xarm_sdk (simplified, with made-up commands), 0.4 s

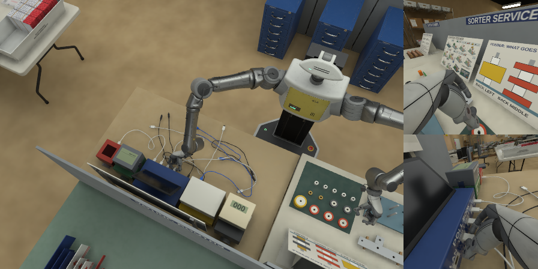R 703 -540 39, 66 13 -74, -2 -98 -19, 4, tips 17 37 122, 19 66 123, 7 49 67, -11 47 60. L 560 458 223, 46 -27 -85, -50 -87 0, 12, tips 16 -31 122, 18 -71 123, 7 -47 80, -11 -43 71. Base. Camera 1136 -31 1838, -36 -24 -90, -46 89 -5
right.set_servo_cartesian([702.6, -540.1, 38.7, -165.4, -40.1, -10.7])
right.set_gripper_position(30)
right.move_thumb(17.5, 37.3, 122.4)
right.move_index(18.7, 65.8, 122.8)
right.move_middle(7.2, 48.5, 67.2)
right.move_ring(-11.1, 46.6, 59.9)
left.set_servo_cartesian([559.6, 458.4, 222.5, -180.0, -32.2, -29.8])
left.set_gripper_position(97)
left.move_thumb(16.5, -31.2, 122.4)
left.move_index(17.8, -71.2, 123.2)
left.move_middle(6.9, -47.2, 79.9)
left.move_ring(-10.7, -43.5, 70.9)
base.move(0.0, 0.0, 0.0)

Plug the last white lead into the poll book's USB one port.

right.set_servo_cartesian([687.3, -539.5, 58.1, -165.3, -40.0, -10.9])
right.set_gripper_position(123)
right.move_thumb(16.3, 29.4, 122.6)
right.move_index(17.2, 74.8, 123.3)
right.move_middle(7.2, 47.5, 72.2)
right.move_ring(-11.1, 45.1, 64.4)
left.set_servo_cartesian([559.0, 458.5, 222.9, -180.0, -32.3, -29.8])
left.set_gripper_position(95)
left.move_thumb(16.7, -31.2, 122.5)
left.move_index(17.8, -71.0, 123.1)
left.move_middle(6.9, -47.4, 80.2)
left.move_ring(-11.3, -43.1, 70.9)
base.move(-0.2, 0.1, -0.1)
